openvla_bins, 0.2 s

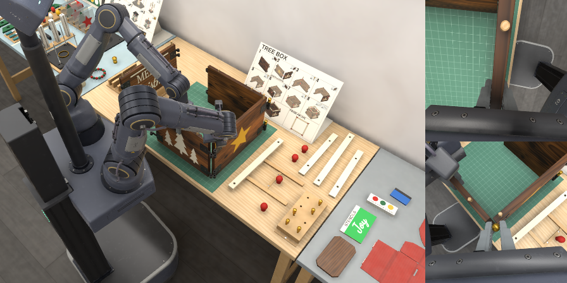R 11 -10 1380, -11 18 98, 98 -16 14, 13. L -124 -48 1511, -1 64 77, -65 58 -49, 15. Base. Camera 1313, 1 -64 -77

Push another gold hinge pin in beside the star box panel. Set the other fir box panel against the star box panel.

128 128 128 128 128 128 0 129 129 128 128 128 128 0 128 128 128
